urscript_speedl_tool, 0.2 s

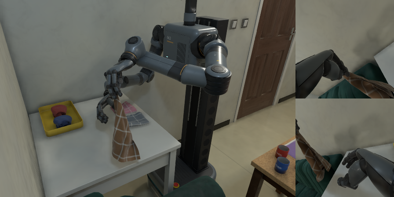R -176 552 889, 53 46 -72, -81 0 -59, 42, tips 17 18 123, 26 76 125, 6 76 125, -15 76 121. L -121 355 730, 6 88 -47, 67 31 67, 0, tips 10 -54 119, 23 -38 120, 6 -60 130, -13 -48 120. Base. Camera 1477, 0 46 89, 100 0 0

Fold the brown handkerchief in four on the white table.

speedl(in_tool([0.012, -0.004, 0.017, -0.01, 0.15, -0.02]), a=5) # right
rq_move(144) # right
set_thumb([0.000, 0.000, 0.000]) # right
set_index([0.000, 0.000, 0.000]) # right
set_middle([0.000, 0.000, 0.000]) # right
set_ring([0.000, 0.000, 0.000]) # right
speedl(in_tool([0.004, -0.028, -0.043, -0.23, -0.32, -0.42]), a=5) # left
rq_move(254) # left
set_thumb([0.000, 0.000, 0.000]) # left
set_index([0.000, 0.000, 0.000]) # left
set_middle([0.000, 0.000, 0.000]) # left
set_ring([0.000, 0.000, 0.000]) # left
set_base([0.000, 0.000, 0.00])
